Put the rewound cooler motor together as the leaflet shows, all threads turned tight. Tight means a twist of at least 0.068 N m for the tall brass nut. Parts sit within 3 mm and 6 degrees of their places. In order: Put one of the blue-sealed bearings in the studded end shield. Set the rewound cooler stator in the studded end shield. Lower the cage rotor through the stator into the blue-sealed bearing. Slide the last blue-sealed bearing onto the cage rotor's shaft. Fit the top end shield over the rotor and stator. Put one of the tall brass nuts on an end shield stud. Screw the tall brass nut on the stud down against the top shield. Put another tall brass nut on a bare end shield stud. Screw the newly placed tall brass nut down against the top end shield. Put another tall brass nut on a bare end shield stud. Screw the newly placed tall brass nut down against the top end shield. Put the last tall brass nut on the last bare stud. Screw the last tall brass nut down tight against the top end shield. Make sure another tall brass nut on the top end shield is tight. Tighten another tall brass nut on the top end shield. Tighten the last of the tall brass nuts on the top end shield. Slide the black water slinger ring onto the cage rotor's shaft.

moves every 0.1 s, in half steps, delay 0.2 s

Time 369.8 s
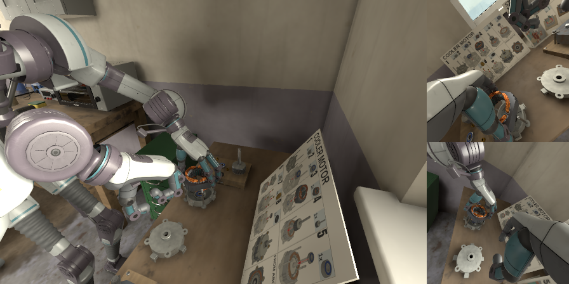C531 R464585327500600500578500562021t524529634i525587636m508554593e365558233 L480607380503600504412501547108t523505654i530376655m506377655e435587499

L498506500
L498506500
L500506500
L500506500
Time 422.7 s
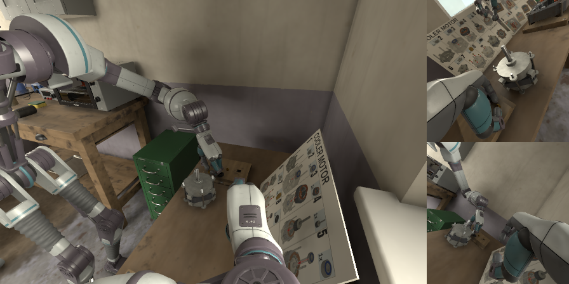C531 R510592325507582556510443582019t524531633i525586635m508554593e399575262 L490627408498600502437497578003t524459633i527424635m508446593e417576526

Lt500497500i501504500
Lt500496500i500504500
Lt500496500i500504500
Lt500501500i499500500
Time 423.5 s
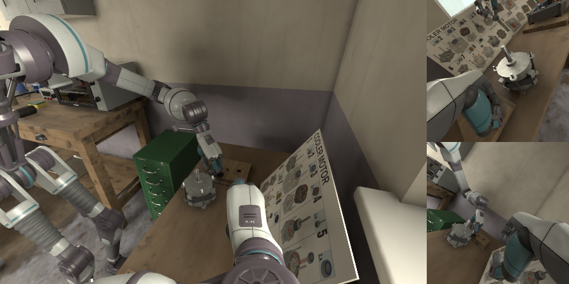C531 R510592325507582556510443582019t524531633i525586635m508554593e399575262 L490627408498600502437497578000t524455634i527430635m508446593e417576526

Lt500495498m500500496
Li500505498m500500496
Lt501494498m500500496
Lt501494497i501506497m500500496
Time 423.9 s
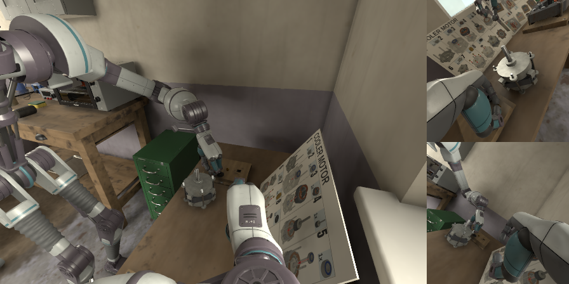C531 R510592325507582556510443582019t524531633i525586635m508554593e399575262 L490627408498600502437497578000t524455633i528431635m508446588e417576526

L500498500
L500492500t501493497m500500496
L502484500
L502478500
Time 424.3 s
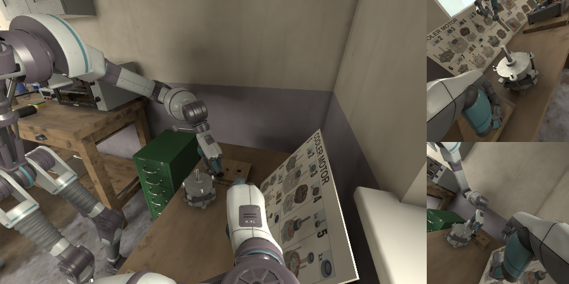C531 R510592325507582556510443582019t524531633i525586635m508554593e399575262 L490627408498600502437497578000t524455633i527431635m509445583e417576526

L500470498m500499498
L499460496500498500500
L504450483500496500500
L506448471500494502500
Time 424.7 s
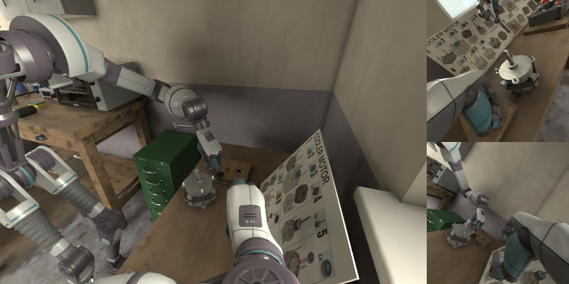C531 R510592325507582556510443582019t524531633i525586635m508554593e399575262 L491622408498600502437497578000t524455633i527431635m509445579e418574526

L507458463500484502500
L508470460500472500500
L509476450500466500500e532538443
L510474442502464500500e540540429
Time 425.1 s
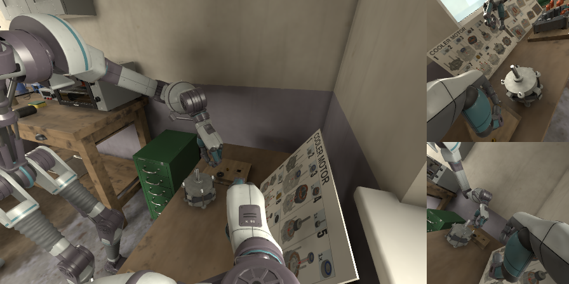C531 R510592325507582556510443582019t524531633i525586635m508554593e399575262 L491613403497600502433497574000t524455633i527431635m509444578e423576522

L509472438502466500500
L508474442502468498500
L505488453500476498500
L505500467500484498500
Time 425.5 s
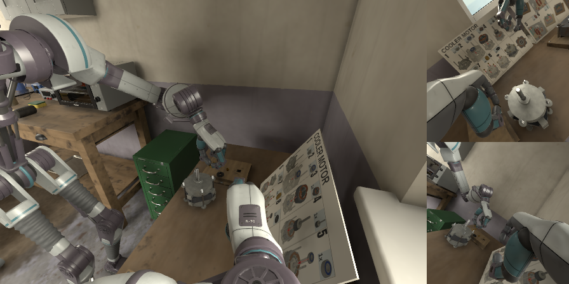C531 R510592325507582556510443582019t524531633i525586635m508554593e399575262 L493607392497600502417496555000t524455633i527431635m509444578e430583509

L504516483502492500500
L501522494
L498520500
hold
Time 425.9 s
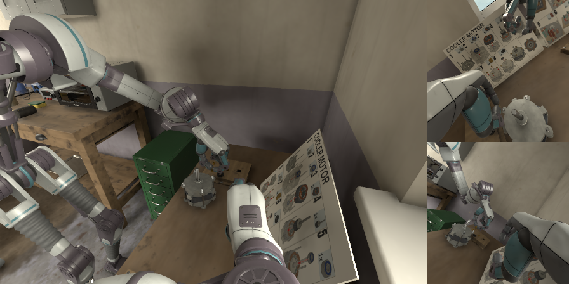C531 R510592325507582556510443582019t524531633i525586635m508554593e399575262 L494606385497600501410497544000t524455633i527431635m509444578e434589499

L500500500
hold
R500500500
hold
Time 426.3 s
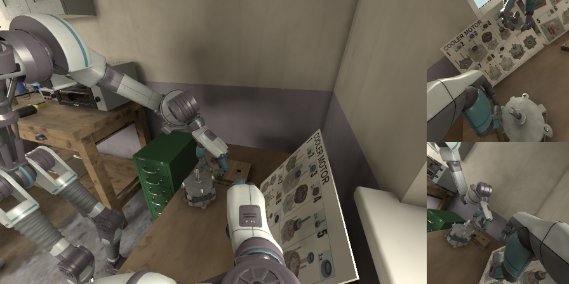C531 R510592325507582556510443582019t524531633i525586635m508554593e399575262 L494609385497600502410496544000t524455633i527431635m509444578e433589499

L500502500
L500504500
L500506500
hold
L500504500
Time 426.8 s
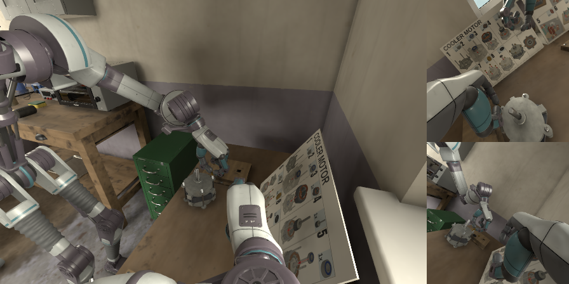C531 R510592325507582556510443582019t524531633i525586635m508554593e399575262 L494610385497600502410496544000t524455633i527431635m509444578e433590499

L500504500
L500506500
hold
hold
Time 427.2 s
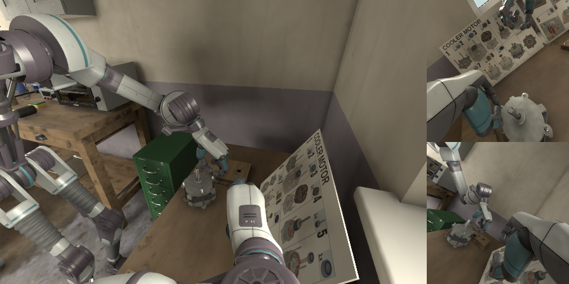C531 R510592325507582556510443582019t524531633i525586635m508554593e399575262 L494610385497600502410496544000t524455633i527431635m509444578e432590499

hold
L500504500i501507496
L500510500500506500500t501492496
L500512500500540500500i501508496
L502508498498578500500
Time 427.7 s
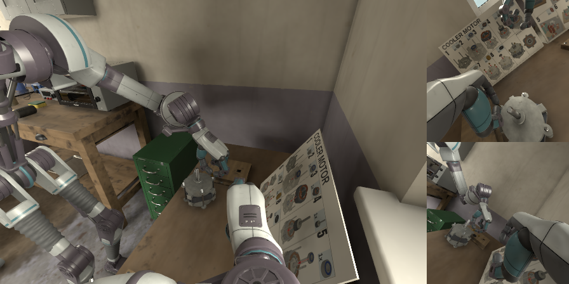C531 R510592325507582556510443582019t524531633i525586635m508554593e399575262 L494611385497600502410496544000t524455633i527431635m509444578e432590499

L502502498498598500500
L502502498498598500500
L502504498498596502500
L502504498498596502500
